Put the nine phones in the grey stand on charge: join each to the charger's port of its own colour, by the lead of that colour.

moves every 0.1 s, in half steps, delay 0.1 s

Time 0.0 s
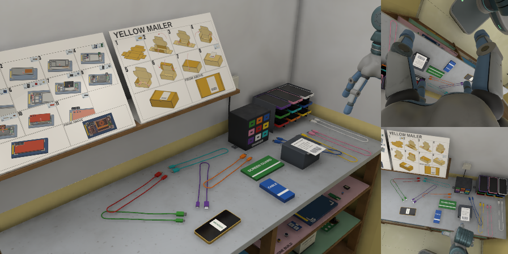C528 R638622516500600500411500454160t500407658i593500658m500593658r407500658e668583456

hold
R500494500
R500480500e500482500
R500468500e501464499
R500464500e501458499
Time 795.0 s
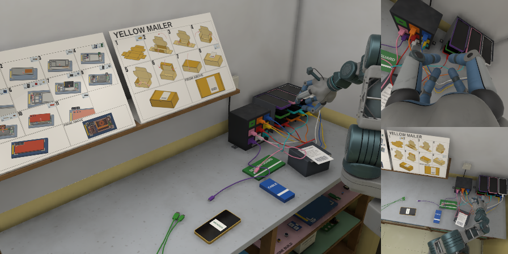C528 R614658602454568557587522544032t500474657i525500657m500526658r474500658e635579506

R474502467481466509500
R469510468483464507500
R468518470486464505500
R468522473490462504500
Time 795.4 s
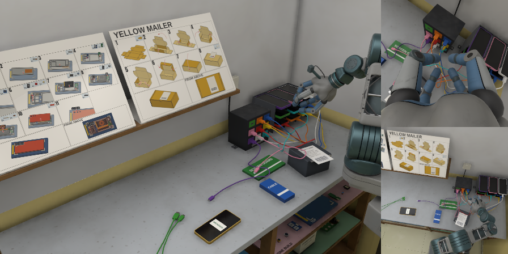C528 R607658594439571534573535559032t500474657i525500657m500526658r474500658e640581514

R465522472491462502500
R465524472491462502500
R464524471490462501500
R466524471490462501500
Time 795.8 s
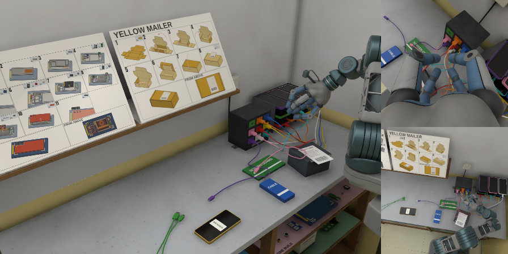C528 R600663587431572511554541574032t500474657i525500657m500526658r474500658e643585524

R465522472492462499500
R465524472492462499500
R462530469490462498500
R459536469492464497500
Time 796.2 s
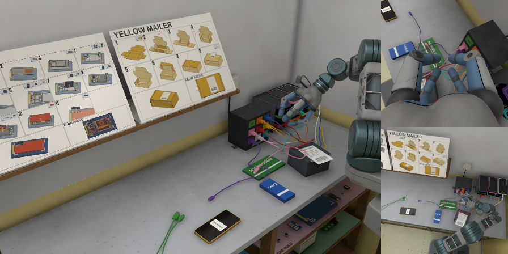C528 R592668581432572487532546583032t500474657i525500657m500526658r474500658e643590535

R455544468496468498500
R454550466497472500500
R458554468497478500500
R461554471500482500500
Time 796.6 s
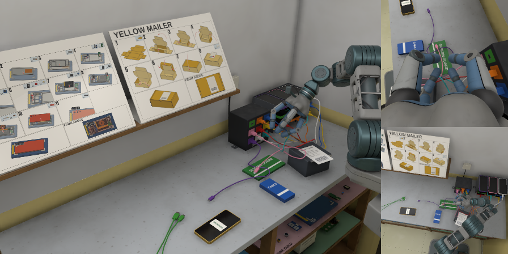C528 R583677573438572468512549586032t500474657i525500657m500526658r474500658e637597543

R462554472500484500500
R463552474500484500500
R469546480501486499500
R473536481501488499500
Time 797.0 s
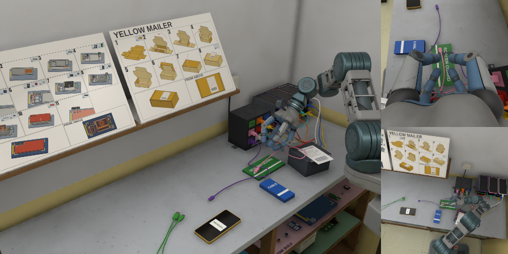C528 R575689567443571459500550587032t500474657i525500657m500526658r474500658e631604546

R482522486500492500500
R492512494500496500500
R497506497
hold
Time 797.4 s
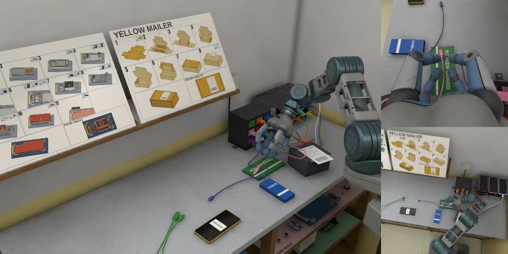C528 R571695564446572456495550587032t500474657i525500657m500526658r474500658e627607548

hold
hold
R508478501500506500500
R514454501500512500500
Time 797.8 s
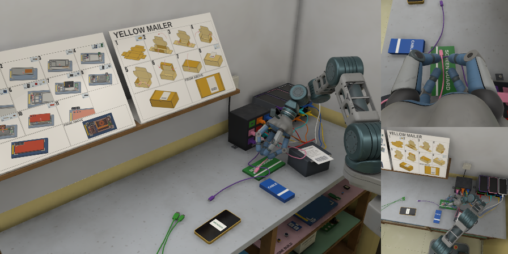C528 R571695564446572456495549587032t500474657i525500657m500526658r474500658e627607547

R523432501500516500500
R527422503500522500500
R529426509500528500500
R531438510500534500500
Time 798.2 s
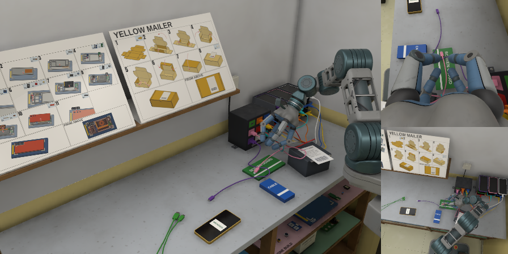C528 R575682565441572463505549587032t500474657i525500657m500526658r474500658e631597540

R529458515499536501500
R527474516499536501500
R526482517500536500500
R526482517500536500500
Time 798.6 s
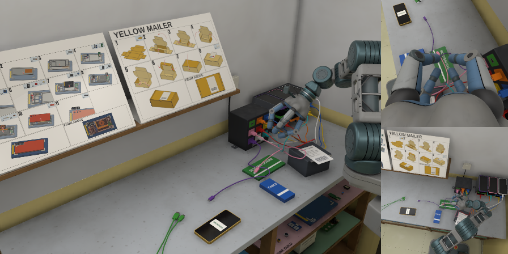C528 R581672568433572479527549582032t500474657i525500657m500526658r474500658e635589530

R525480516500538500500
R526482517500538500500
R523482517500536500500
R523482517500536500500
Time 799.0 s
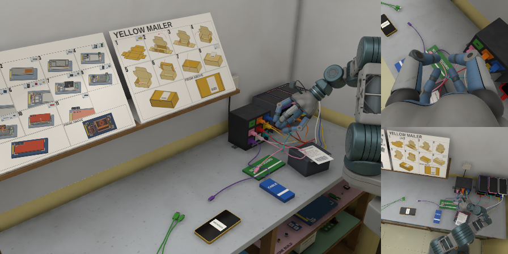C528 R587668572430572498549549572032t500474657i525500657m500526658r474500658e637584520

R526482517501538499500
R525480516501538499500
R523480517500536500500
R524482518500536500500
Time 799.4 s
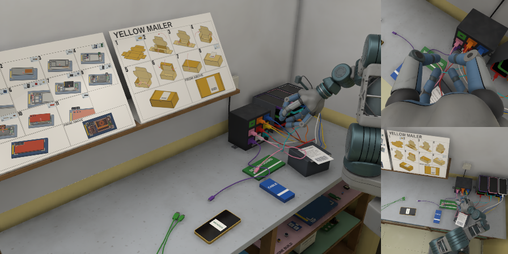C528 R592664576433572518567549556032t500474657i525500657m500526658r474500658e636580510

R523484517500538500500
R522484515500538500500
R522488515500538500500
R522492515500536500500
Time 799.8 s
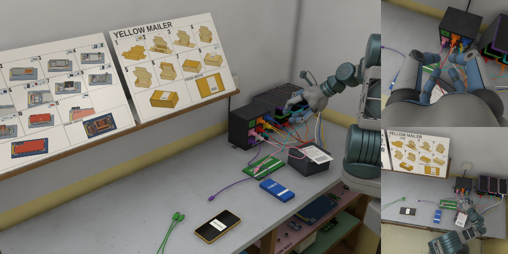C528 R597661580440571535579550535032t500474657i525500657m500526658r474500658e633577501

R520496514500536497500
R518498514500538497500
R518502514500538500500
R518504514500538500500
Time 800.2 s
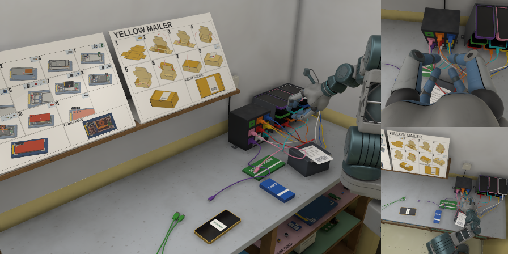C528 R602660584452572550586549512032t500474657i525500657m500526658r474500658e629576493

R519504515500538500500
R518504514501536499500
R518504514501536499500
R518504514499538499500
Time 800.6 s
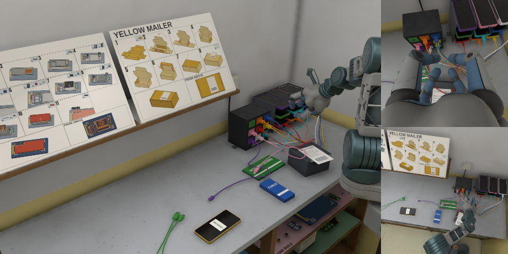C528 R606661588467572561586550488032t500474657i525500657m500526658r474500658e626576488

R518502514499538499500
R516502515501538499500
R516504515501538499500
R518504514500538500500
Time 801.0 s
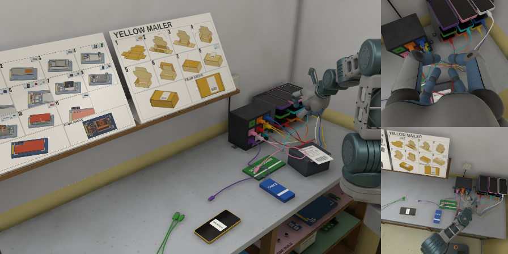C528 R611661591485572568580549465032t500474657i525500657m500526658r474500658e623576486

R516504515500538500500
R516504515500538500500
R516504515500536497500
R516502515500534497500
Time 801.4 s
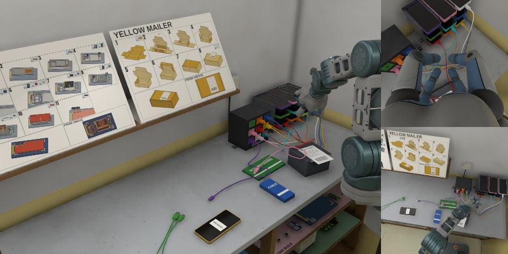C528 R615662595507572569565550442032t500474657i525500657m500526658r474500658e619578490

R513502512500528500500
R508502506500520500500
R504502502
hold
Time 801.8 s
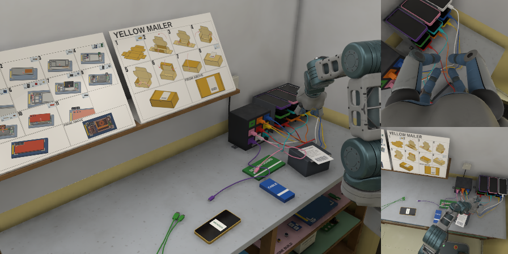C528 R618663597519572567554549431032t500474657i525500657m500526658r474500658e616579493

hold
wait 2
B501500500
B505500500
B512500500
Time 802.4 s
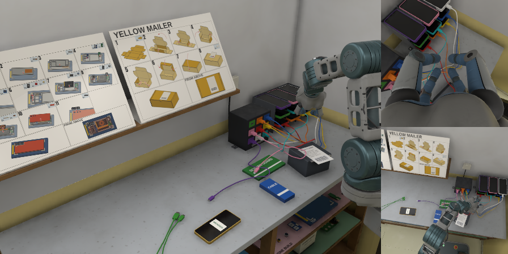C528 R618663597520572566553549431032t500474657i525500657m500526658r474500658e616579493

B518500500
B523500500
B528500501
B534500501
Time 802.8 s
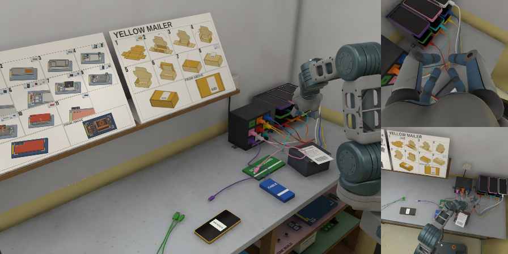C528 R613663592520572566553549431032t500474657i525500657m500526658r474500658e610579488

B540500501
B544500500
B549500500
B553500500
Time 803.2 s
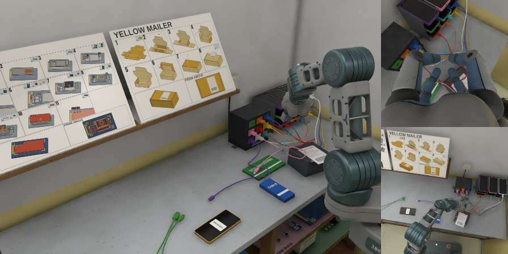C528 R599663580519572567553549431032t500474657i525500657m500526658r474500658e597579477

B557500500
B560500500
B563500501
B565500501
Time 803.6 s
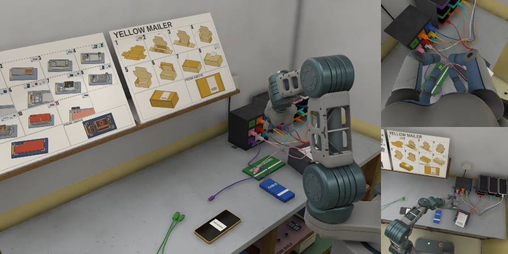C528 R580663564519572566553549431032t500474657i525500657m500526658r474500658e578579460

B567500501
B569500500
B571500500
B571500500
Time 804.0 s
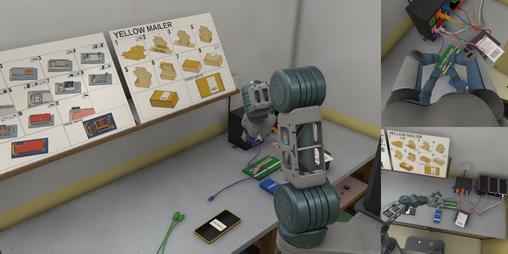C528 R557663544519572567554549431032t500474657i525500657m500526658r474500658e555579440

B571500501
B571500501
B570500501
B568500500
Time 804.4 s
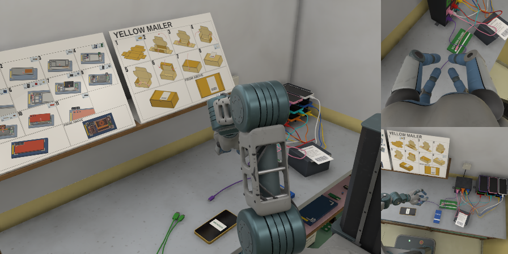C528 R530663520519572567554549431032t500474657i525500657m500526658r474500658e525579414

B566500500
B564500500
B562500501
B558500501
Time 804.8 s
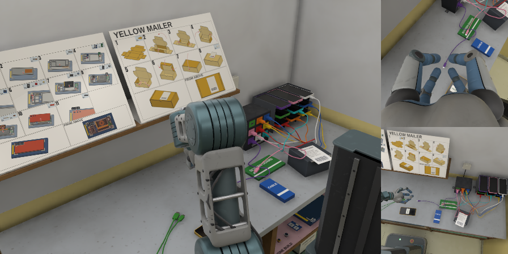C528 R510663503519572567554549431032t500474657i525500657m500526658r474500658e508579399

B554500500
B550500500
B546500500
B542500500
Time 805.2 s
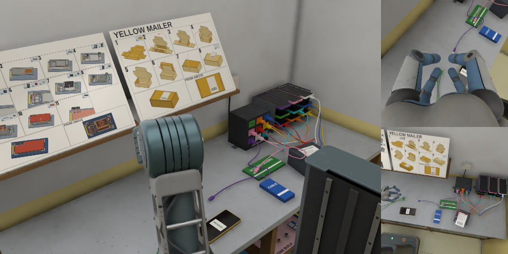C528 R491663486519572567554549431032t500474657i525500657m500526658r474500658e490579383

B537500500
B531500500
B525500501
B519500501
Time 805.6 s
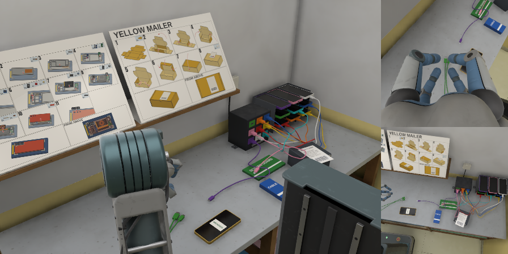C528 R478663475519572567554549432032t500474657i525500657m500526658r474500658e477579371

B514500500
B508500500
hold
hold
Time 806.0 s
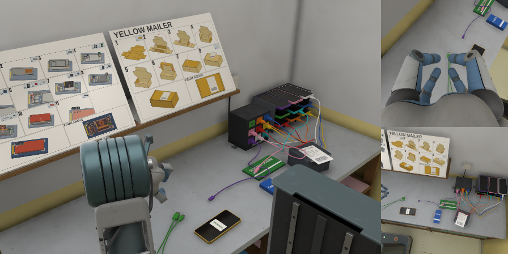C528 R473663470519572567554549432032t500474657i525500657m500526658r474500658e472579367

hold
hold
hold
hold
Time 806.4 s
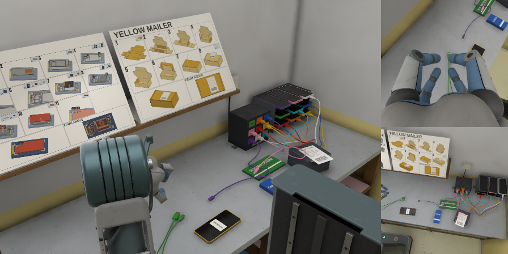C528 R473663471519572567554549432032t500474657i525500657m500526658r474500658e472579367

R505524506
R509548510500502500500
R513564515500504500500
R513566515500504500500
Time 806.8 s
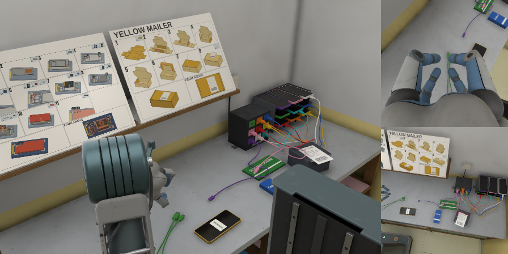C528 R475670472520572566553549431032t500474657i525500657m500526658r474500658e471581370

R513568515500504500500
R515570516
R513570518500502500500
R513568515501504501500
